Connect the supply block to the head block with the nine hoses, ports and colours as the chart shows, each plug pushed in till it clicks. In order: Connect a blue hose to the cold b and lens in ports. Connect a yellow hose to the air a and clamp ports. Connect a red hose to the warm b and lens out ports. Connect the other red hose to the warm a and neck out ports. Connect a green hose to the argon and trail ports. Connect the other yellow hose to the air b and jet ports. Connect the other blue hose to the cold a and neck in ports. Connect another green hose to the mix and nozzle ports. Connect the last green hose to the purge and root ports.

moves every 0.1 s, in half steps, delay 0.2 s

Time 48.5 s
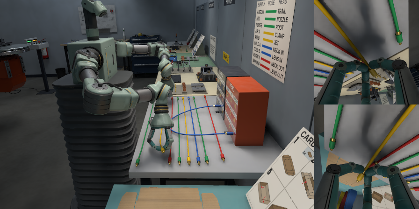C520 R502623458502590457600501506004t500485633i503504631m493508631e447559439 L515623633508590543402499520004t500515633i503496631m492493631e501552675

R570450543497452497500 L564450484503548497500
R570456547497448497500 L565456486503552497500
R569462552497448497500 L564462484503552497500e497520503
R569464558497446497500 L563466480501554497500
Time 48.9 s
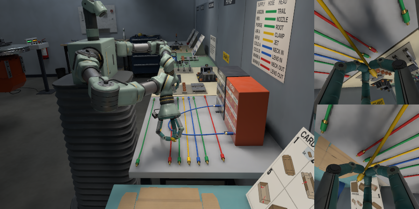C520 R513615463512589457596500528004t500485633i503504631m493508631e453558441 L524615630519589541409500541004t500515633i503496631m492493631e502548674

R568470565499446496500 L562472476501552497500
R568474571501446496500 L560474472499554496500
R567478576501448497500 L561478468499554496500
R569478580503448497500 L559480464496554495500
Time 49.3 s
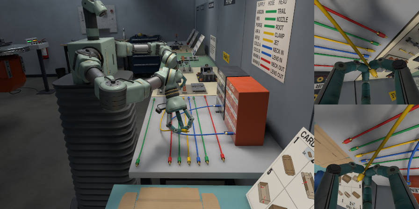C520 R524610472525589461585500553004t500485633i503504631m493508631e459558444 L534610627530589535423500564004t500515633i502496631m492493631e502550674

R569480586503448497500 L559482462496552495500
R570484590504446494500 L559484462496552495500e495554491
R570492596505446496500 L559484458495552498500e497550486
R570500602506448498500 L562484453496554499500e500548481
